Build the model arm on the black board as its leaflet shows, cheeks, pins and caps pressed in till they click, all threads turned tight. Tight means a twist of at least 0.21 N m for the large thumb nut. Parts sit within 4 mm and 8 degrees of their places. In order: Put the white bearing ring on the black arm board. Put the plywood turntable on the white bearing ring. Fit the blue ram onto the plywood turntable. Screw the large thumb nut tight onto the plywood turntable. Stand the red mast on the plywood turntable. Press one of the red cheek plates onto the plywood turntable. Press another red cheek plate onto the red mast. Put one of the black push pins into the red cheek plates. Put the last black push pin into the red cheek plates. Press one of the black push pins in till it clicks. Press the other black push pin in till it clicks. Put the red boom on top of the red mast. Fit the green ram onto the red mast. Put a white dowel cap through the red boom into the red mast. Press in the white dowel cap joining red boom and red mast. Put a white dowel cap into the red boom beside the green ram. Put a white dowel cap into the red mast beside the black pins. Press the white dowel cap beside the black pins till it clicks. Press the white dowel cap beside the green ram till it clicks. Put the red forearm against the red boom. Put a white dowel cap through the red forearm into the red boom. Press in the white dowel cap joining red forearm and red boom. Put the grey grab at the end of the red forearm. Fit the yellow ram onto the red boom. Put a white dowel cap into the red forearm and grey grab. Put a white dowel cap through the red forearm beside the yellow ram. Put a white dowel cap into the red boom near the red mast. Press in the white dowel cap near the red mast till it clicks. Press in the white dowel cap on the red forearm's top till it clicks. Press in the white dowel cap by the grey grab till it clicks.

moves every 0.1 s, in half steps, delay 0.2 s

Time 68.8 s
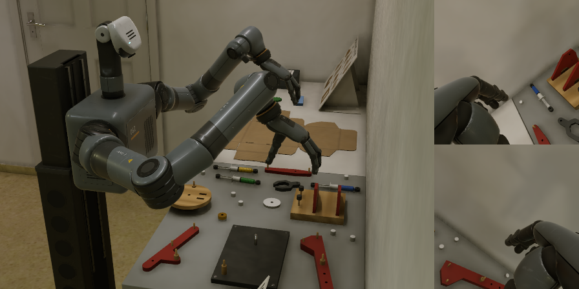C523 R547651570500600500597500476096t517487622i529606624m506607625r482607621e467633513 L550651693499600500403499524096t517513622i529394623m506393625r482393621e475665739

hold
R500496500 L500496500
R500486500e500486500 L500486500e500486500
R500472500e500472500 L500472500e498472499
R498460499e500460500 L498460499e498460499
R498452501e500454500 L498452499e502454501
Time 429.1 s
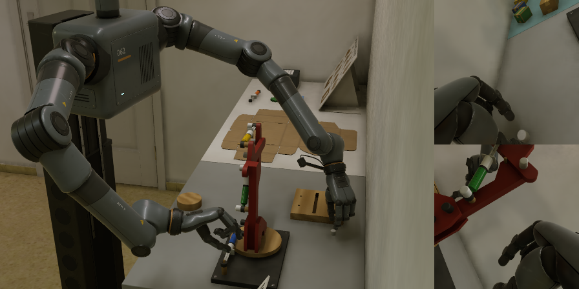C523 R506687537568571483572439533012t516527623i525567625m506544575r487540567e413599501 L583712597499600500472500596014t517475624i525433625m506456575r487460567e527608668

hold
hold
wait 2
L500516500t500498500i500502500
L498532501
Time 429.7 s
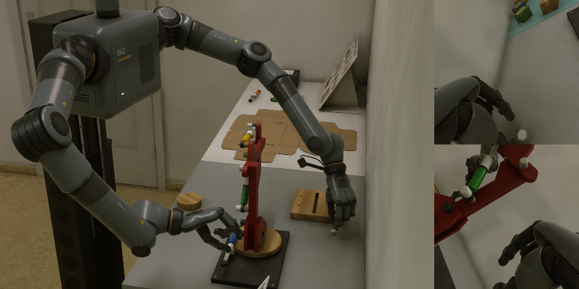C523 R506687537568571483572439533012t516527623i525567625m506544575r487540567e414599501 L583712597500600500472500596014t517475624i525433625m506456575r487460567e527608668

L496536501
L500528500
L500516500
hold
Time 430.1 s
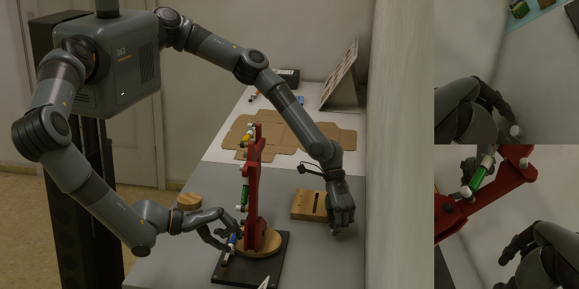C523 R506687537568571483572439533012t516527623i525567625m506544575r487540567e413599501 L583718597499600500472500596011t517473624i525435625m506456575r487460567e524615664

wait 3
L500500500
hold
L500500500
hold
hold
Lt500495500i500505500
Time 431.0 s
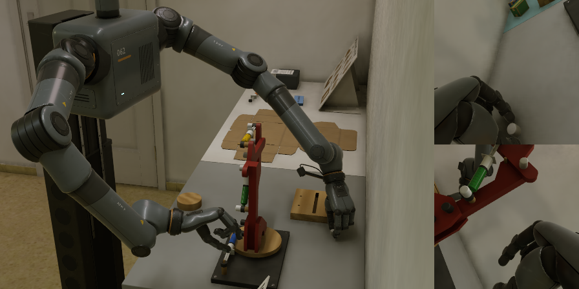C523 R506687537568571483572439533012t516527623i525567625m506544575r487540567e414599501 L583719597500600500472500596011t517473624i525435625m506456575r487460567e524616663

L500502500
L500500500t500495500i500506500
Lt500495500i500506500
Lt500499500i500502500
Lt501495498i500505498m500500499r500500499
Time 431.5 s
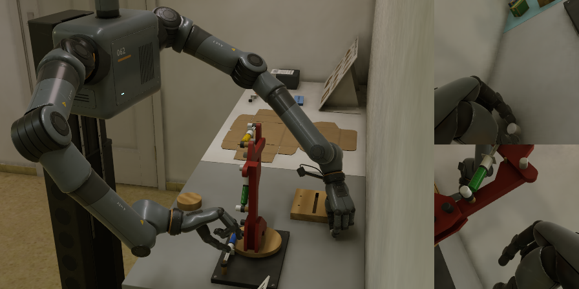C523 R506687537568571483572439533012t516527623i525567625m506544575r487540567e414599501 L583719597500600500472500596004t517468624i525440626m506456575r487460567e524616663

Lt501493498i500507497m500500497r500500497
Lt501493498
Lt501492498i500508498m500500497r500500497
Lt501494499i500505499m500500497r500500497
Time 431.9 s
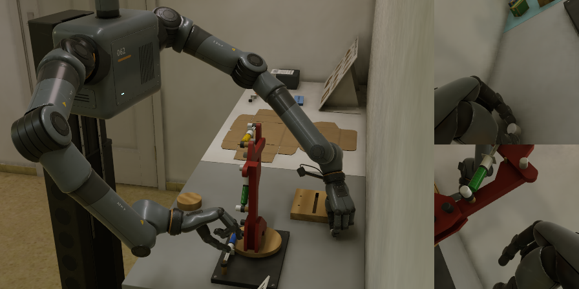C523 R506687537568571483572439533012t516527623i525567625m506544575r487540567e413599501 L583719597500600500472500596003t517468624i525441625m506456573r487460565e524616663

Lt501495499m500500497
Lr500499498
L500496500
L502478499
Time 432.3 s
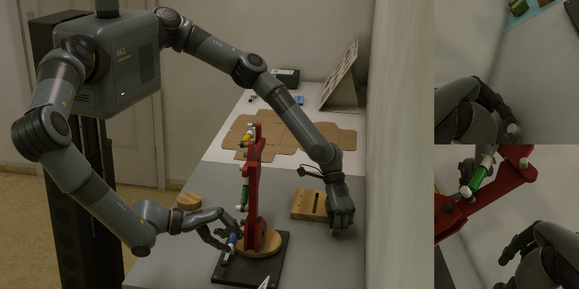C523 R506687537568571483572439533012t516527623i525567625m506544575r487540567e414599501 L583719597500600500472500596003t516468624i525441625m506456569r487460561e524616663

L501454496499502498500e524452524
L491428489499516491500e532428533
L480410475501532484500
L470404455504546480500
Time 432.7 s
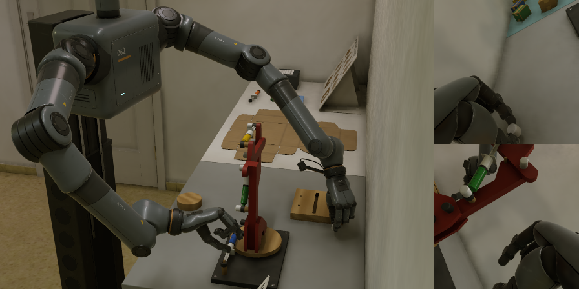C523 R506687537568571483572439533012t516527623i525567625m506544575r487540567e413599501 L583709596503600499477501597003t516468624i525441625m506456569r487459561e528606668

L463406438506552479500t502494499
L458412426506552479500i500507498m500500499
L453418423506550479500t502493498r500500499e504448472
L447422421506548479500t501494498m500500498e502450465
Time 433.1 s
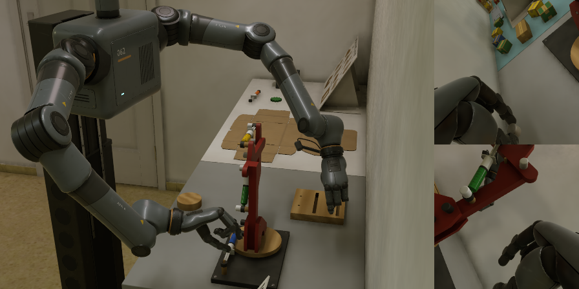C523 R506687537568571483572439533012t516527623i525567625m506544575r487540567e413599501 L576689583519598499514498599003t517467624i525440625m506456568r487459561e531592669

L444424422505544476500t501495499i499505498m500500499e501448463
L438430422503540476500m500500501e496446459
L434432423504536474500r500500501e491440455
L428436428503532470500e487436454
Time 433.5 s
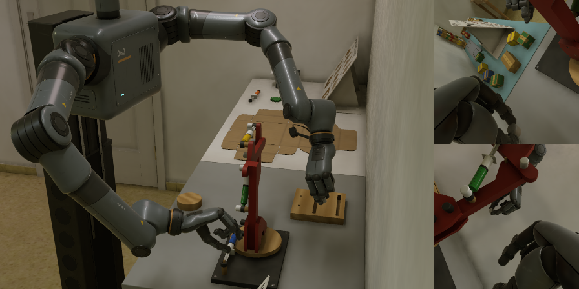C523 R506687537568571483572439533012t516527623i525567625m506544575r487540567e413599501 L564672565535593493546489588003t516468624i525441625m506456567r487459560e531580661

L424438433500528466500e479424454
L423444445498522466500
L421454457495518467500
L414460465494516467500e505514506
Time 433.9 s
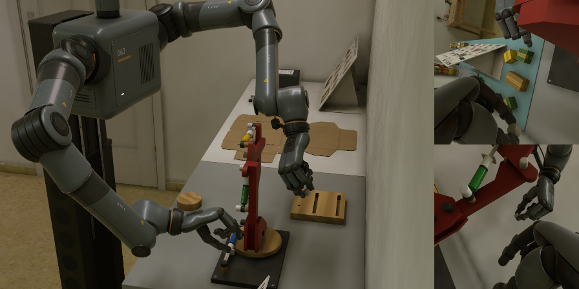C523 R506687537568571483572439533012t516527623i525567625m506544575r487540567e413599501 L551659551553584486558477578003t516468624i525441625m506456568r487459561e528568653

L406460477491514462500e514540517
L399460494486508456500t502494498i499507498e510542507
L391464513483504455500t502493498m500500499r500500499e506538500
L391472535480500456500t502492498i499508498m500500498e505532497
